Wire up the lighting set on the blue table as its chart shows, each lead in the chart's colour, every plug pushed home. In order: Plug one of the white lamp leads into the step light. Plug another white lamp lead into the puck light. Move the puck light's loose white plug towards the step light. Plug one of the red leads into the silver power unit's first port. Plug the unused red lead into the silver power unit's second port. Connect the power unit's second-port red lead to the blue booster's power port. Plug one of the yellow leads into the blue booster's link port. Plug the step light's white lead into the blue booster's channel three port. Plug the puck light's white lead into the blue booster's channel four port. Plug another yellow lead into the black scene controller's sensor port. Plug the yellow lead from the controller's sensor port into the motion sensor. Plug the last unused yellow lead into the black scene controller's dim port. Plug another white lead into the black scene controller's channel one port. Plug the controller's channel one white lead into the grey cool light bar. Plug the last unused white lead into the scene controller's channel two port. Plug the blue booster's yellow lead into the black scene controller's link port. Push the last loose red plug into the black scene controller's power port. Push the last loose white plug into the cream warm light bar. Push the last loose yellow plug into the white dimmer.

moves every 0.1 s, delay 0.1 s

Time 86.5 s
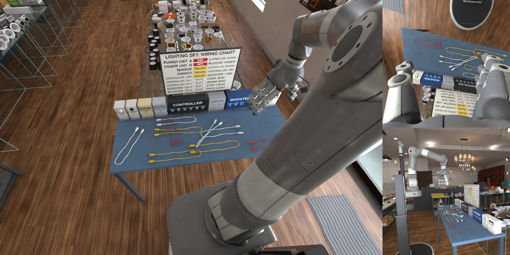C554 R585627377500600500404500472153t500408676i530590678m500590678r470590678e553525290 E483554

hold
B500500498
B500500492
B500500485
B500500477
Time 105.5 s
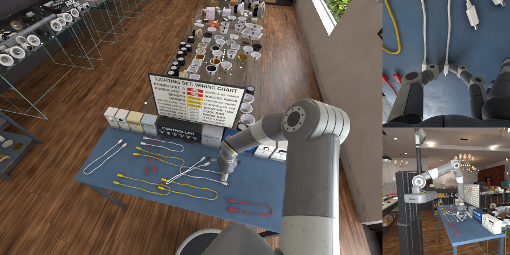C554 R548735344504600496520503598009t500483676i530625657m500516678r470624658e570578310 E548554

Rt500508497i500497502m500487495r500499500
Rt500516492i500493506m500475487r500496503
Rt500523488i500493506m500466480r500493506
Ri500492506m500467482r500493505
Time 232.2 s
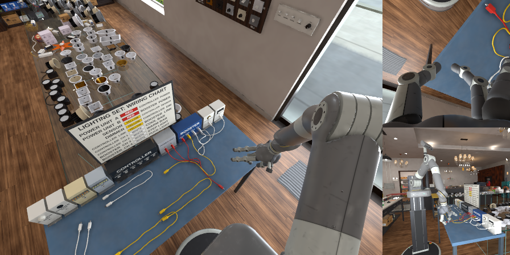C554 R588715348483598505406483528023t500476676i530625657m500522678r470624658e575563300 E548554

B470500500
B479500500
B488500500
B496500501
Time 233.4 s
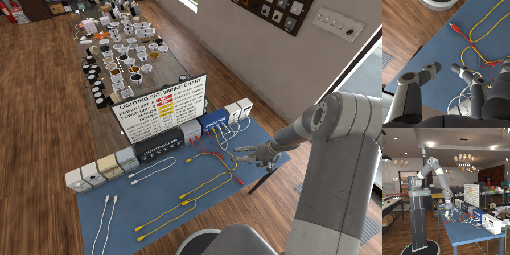C554 R587715349483598505406482528023t500476676i530625657m500522678r470624658e574563300 E548554

B500500567
B500500572
B500500575
R499500500 B500500577
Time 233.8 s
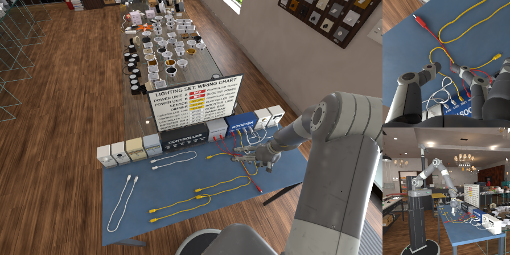C554 R587715349483598505406482528023t500476676i530625657m500522678r470624658e574563300 E548554

B500500579
B500500579
B500500579
B500500577
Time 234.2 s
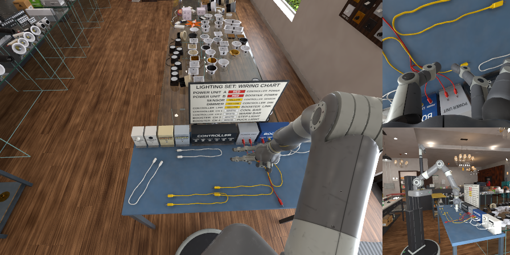C554 R587715349483598505406483528023t500476676i530625657m500522678r470624658e574563300 E548554

B500500574
B500500571
B500500567
B500500561
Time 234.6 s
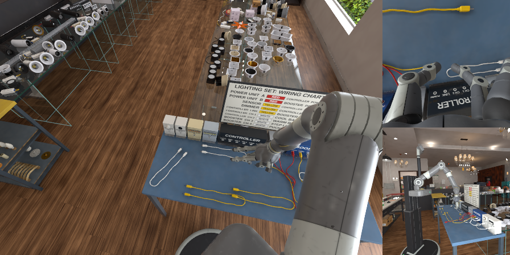C554 R587715349483598505406483528023t500476676i530625657m500522678r470624658e574563300 E548554

R501500500 B500500554
B500500547
R501500499 B500500540
B500500532
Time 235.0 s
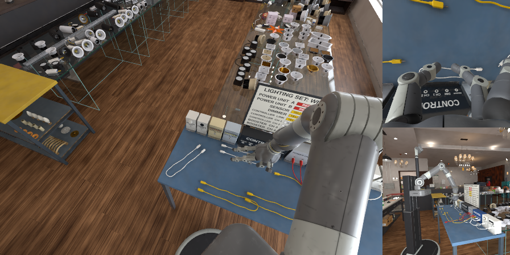C554 R587715349483598505406483528023t500476676i530625657m500522678r470624658e574563300 E548554

R501499500 B500500523
B500500514
R502500499
hold
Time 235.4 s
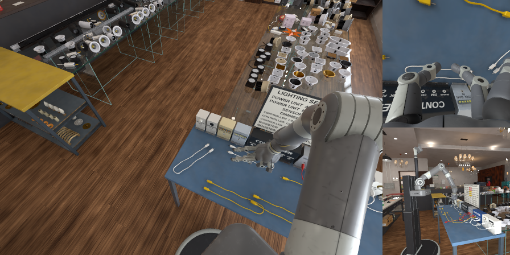C554 R588715348484598505406483528023t500476676i530625657m500522678r470624658e574563300 E548554

hold
hold
hold
E492500
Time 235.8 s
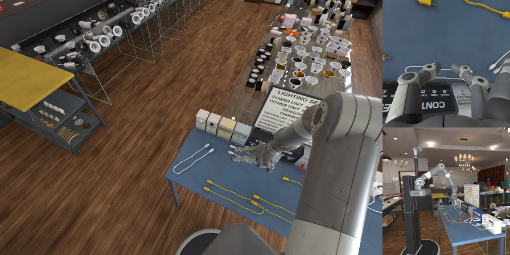C554 R588715348483598505406483528023t500476676i530625657m500522678r470624658e575563300 E548554

E468500
E435500
E404500
E385500
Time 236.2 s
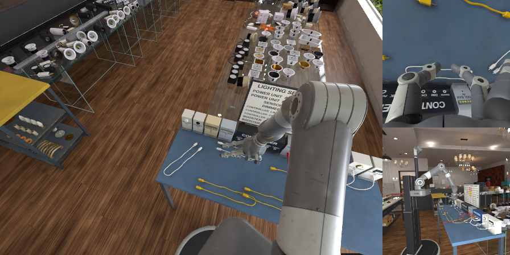C554 R559715365483598501402483506023t500476676i530625657m500522678r470624658e557563315 E535554

E382500
E396500
E427500
hold
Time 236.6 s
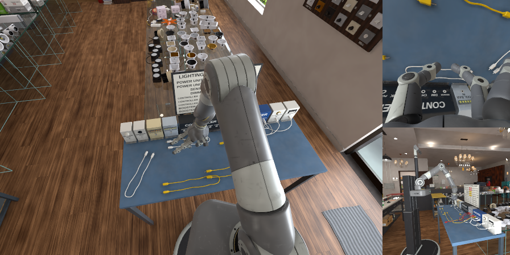C554 R494715377484598493410483461023t500476676i530625657m500522678r470624658e515563332 E508554

hold
hold
hold
hold
hold
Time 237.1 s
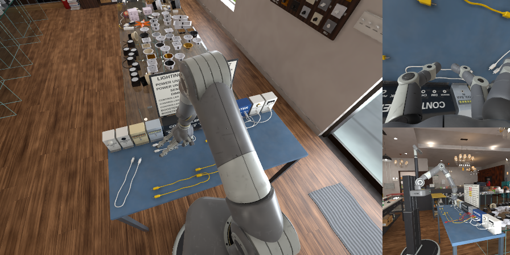C554 R485715377484598492412483456023t500476676i530625657m500522678r470624658e509563332 E505554

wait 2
R499500500
R497500499500499501500
R496500499501498501500
R495500499501498501500e497499498
R492499499501498502500e496500498
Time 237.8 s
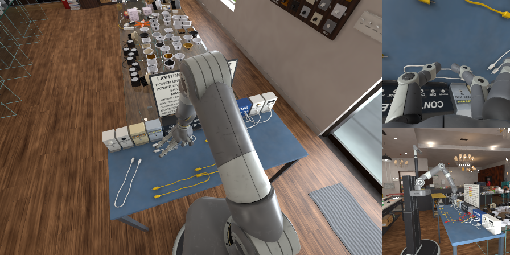C554 R483715376483598493413482454023t500476676i530625657m500522678r470624658e508563332 E505554

R491500499501497503500e498500499
R490500498502497503500e498499499
R489500498502496503500e497499498
R487499498503495503500e497499498
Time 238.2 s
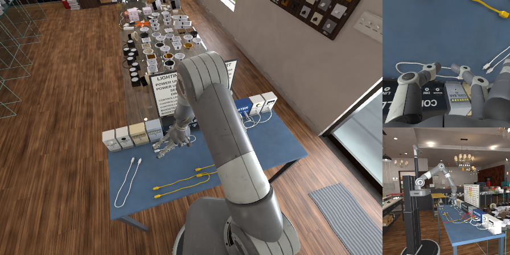C554 R479715376479598494416479449023t500476676i530625657m500522678r470624658e507563331 E505554

R486499498503495504500e497499497
R485499498503495504500e496499497
R485499498504495504500e496500497
R484499498504495504500e496499497
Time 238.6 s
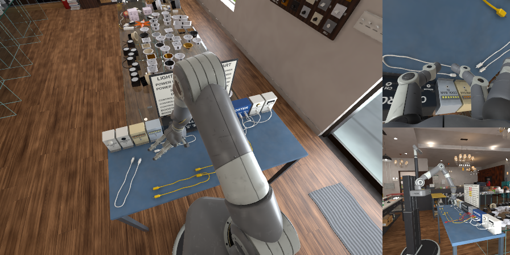C554 R472715375474597498422478442023t500476676i530625657m500522678r470624658e505562330 E505554

R483499497504494504500e496499497
R483499497505493504500e496499497
R484499497505493503500e495499497
R484499497506494503500e495499497
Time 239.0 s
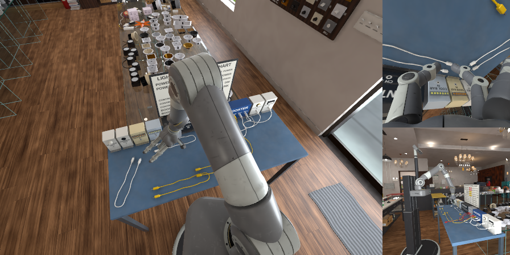C554 R464714374469595501430478432023t500476676i530625657m500522678r470624658e503562328 E505554

R483499497506494503500e495499496
R484499497506493503500e495499496
R485499497507493502500e494499496
R486499496507493501500e494499495
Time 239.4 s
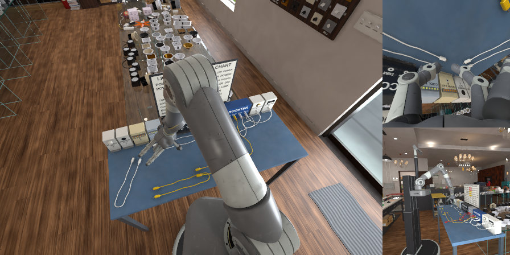C554 R457714373465593507438483423023t500476676i530625657m500522678r470624658e500562326 E505554

R487499496507493501500e495499495
R488500496507493500500e494499495
R489500495507492499500e494499495
R490501494506492499500e494499495
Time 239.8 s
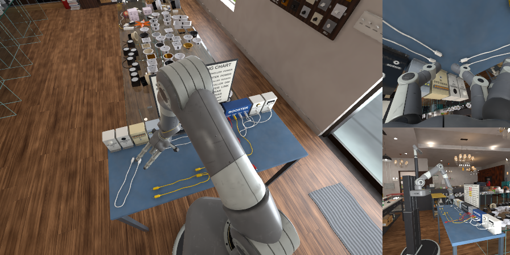C554 R452714371464592513447492415023t500476676i530625657m500522678r470624658e497561324 E505554

R492501493506493499500e493499494
R493501492506493498500e493499494
R494501492506492497500e494499494
R495502491506492496500e493499494
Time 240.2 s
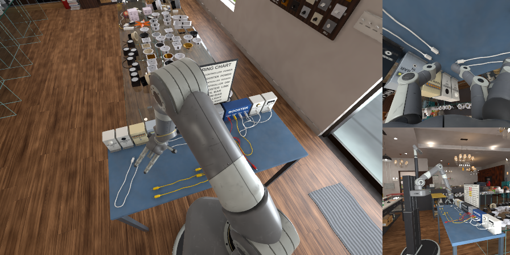C554 R448715368465592517458501409023t500476676i530625657m500522678r470624658e494561322 E505554

R497503490505492496500e493499494
R498503489504492495500e493499493
R499503488504492495500e493499493
R500503487504493495500e494499493
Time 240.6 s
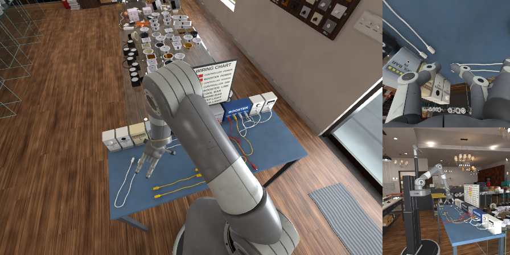C554 R447716363470593520470510405023t500476676i530625657m500522678r470624658e491561319 E505554

R501503486503493494500e494499493
R501504484502492494500e494499494
R501504483501491494500e494499494
R503504483501492494500e494500494
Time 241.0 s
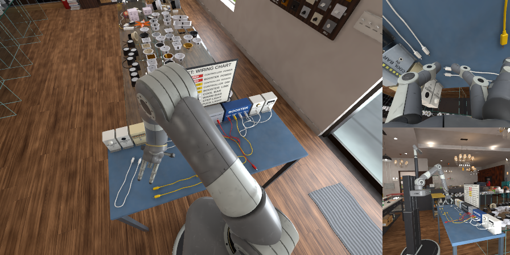C554 R448718356476595519483515403023t500476676i530625657m500522678r470624658e488560316 E505554

R503504483501492494500
R504504481500492494500
R504504482499492494500
R503503482499492495500
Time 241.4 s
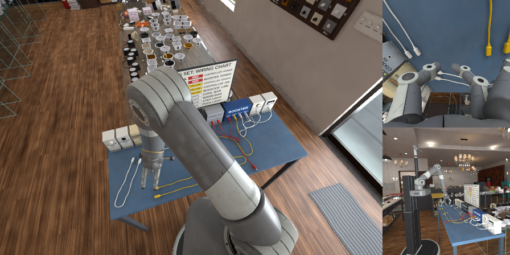C554 R450720348482597517497517401023t500476676i530625657m500522678r470624658e486560313 E505554

R504503482498493495500
R504503481498493495500e497499495
R503503482498493496500e494500493
R503502480498492496500
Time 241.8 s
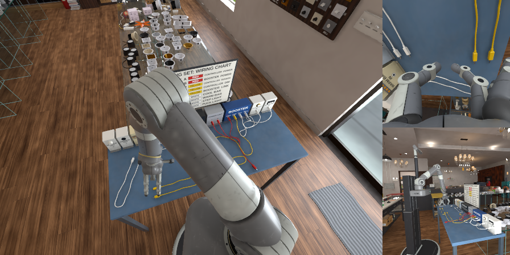C554 R451721340487598513508514401023t500476676i530625657m500522678r470624658e484560310 E505554

R503502482498493496500
R503502484497494496500e498500497
R503502485497494497500e497500496
R502501485497495498500
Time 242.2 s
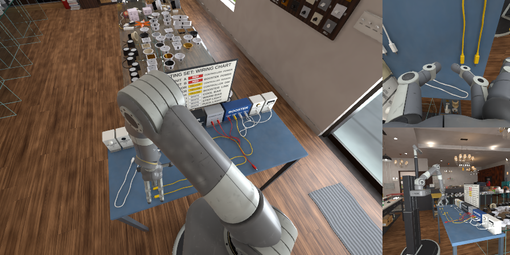C554 R452722332491599508519510402023t500476676i530625657m500522678r470624658e482559308 E505554

R502500486498496498500
R502501488498496498500
R502501490498496498500e498500498
R502500491498496499500e498500497
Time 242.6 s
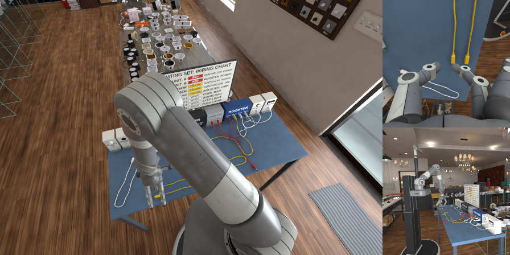C554 R453723326494600505526506404023t500476676i530625657m500522678r470624658e481559307 E505554

R501500492498497499500
R501500494499498499500
R500500495
R500500496499499500500
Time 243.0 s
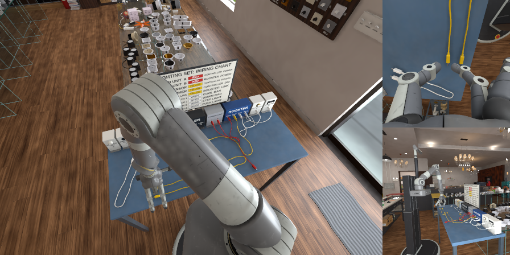C554 R454723323495600503529504404023t500476676i530625657m500522678r470624658e481559306 E505554

R501500498
hold
hold
hold
